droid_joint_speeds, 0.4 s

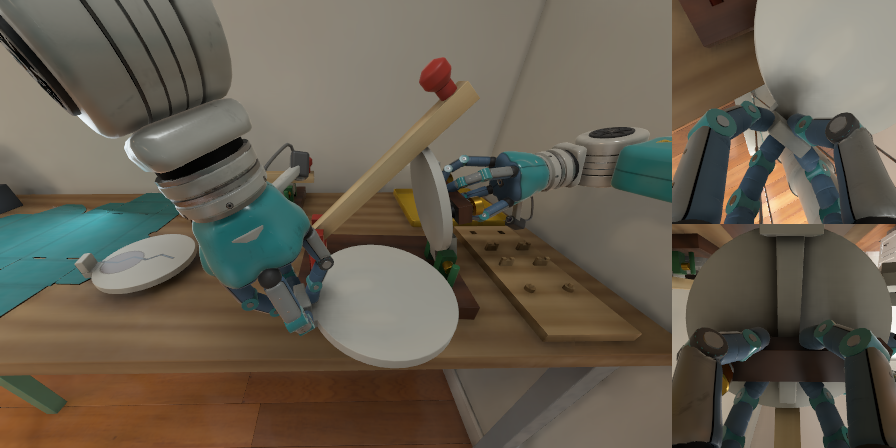R joints 53 25 -38 47 -56 80 43, 536 -73 180, -20 94 -28, -74 5 67, 36, tips 0 -23 123, 24 0 122, 0 26 122, -26 0 123. L joints 85 47 -98 136 -122 60 61, 305 98 142, 16 -25 -96, 57 -77 30, 6, tips 0 12 122, 18 0 122, 0 -7 122, -20 0 122. Torso joints 561. Base. Head 14 31. Camera 164 22 328, 83 21 -52, 25 -97 0

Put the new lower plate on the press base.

[0.00, 0.01, 0.00, 0.01, 0.00, 0.00, 0.01, 0.83, 0.000, 0.000, 0.000, 0.000, 0.000, 0.000, 0.000, 0.000, 0.000, 0.000, 0.000, 0.000, -0.16, -0.46, 0.10, -0.22, -0.18, 0.44, 0.88, 1.00, 0.000, 0.000, 0.000, 0.000, 0.000, 0.000, 0.000, 0.000, 0.000, 0.000, 0.000, 0.000, -0.004, 0.000, 0.000, 0.000, 0.00, 0.00]
